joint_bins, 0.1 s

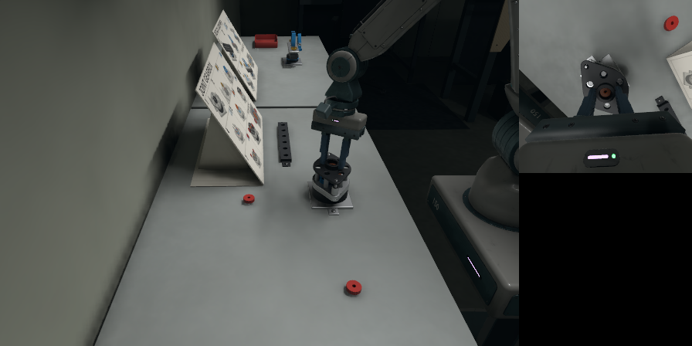R joints 7 13 -14 128 15 39 -93, 421 -107 104, 5 9 -99, 87 -50 0, 35. Torso joints 483. Camera 572 650 563, 2 -84 -55, -100 -2 -1

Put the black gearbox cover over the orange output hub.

128 129 128 128 129 127 127 1 128
